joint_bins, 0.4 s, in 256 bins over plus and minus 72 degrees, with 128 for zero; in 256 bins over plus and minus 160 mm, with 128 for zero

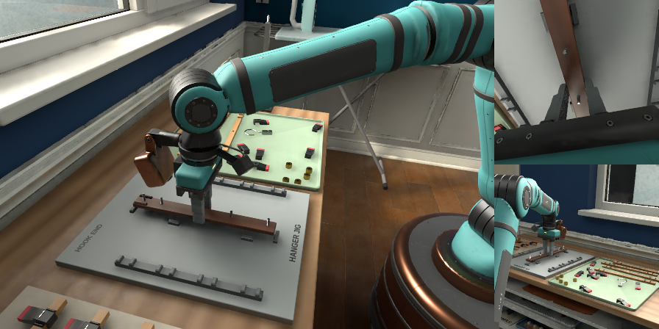R joints -21 27 78 0 75 27, 861 300 47, 0 0 -100, 12 99 0, 27. Base. Camera 738 764 467, 7 -83 -55, -99 -12 4

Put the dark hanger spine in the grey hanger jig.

128 128 128 128 128 128 1 128 128 128
